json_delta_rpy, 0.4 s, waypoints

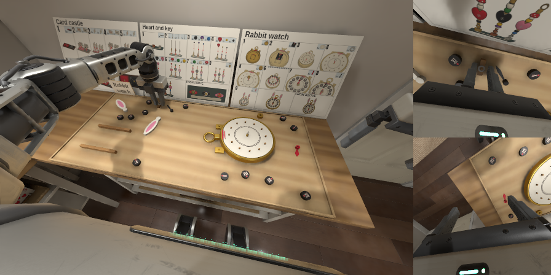R 330 -330 180, 0 0 -100, 28 96 0, 110. L 578 317 26, 0 0 -100, -2 -100 0, 24. Base. Head 10 53. Camera 113 13 438, 59 10 -80, 17 -98 0

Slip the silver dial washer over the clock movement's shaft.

{"left": {"grip": 0.00}, "base": {"forward": -0.1, "left": 0.0, "turn_left": 0.0}}
